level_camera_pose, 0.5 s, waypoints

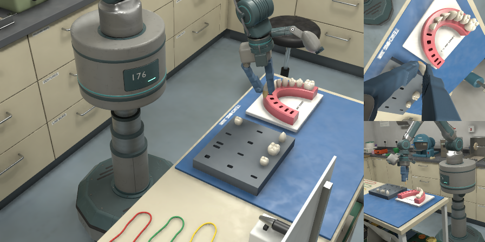R 250 756 1131, 24 97 -6, 95 -25 -20, 14. Base. Camera 1767, 0 61 79, 100 0 0
R562689533524597494595475480014 B500500500

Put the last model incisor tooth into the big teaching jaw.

R571690550526597498596474494009
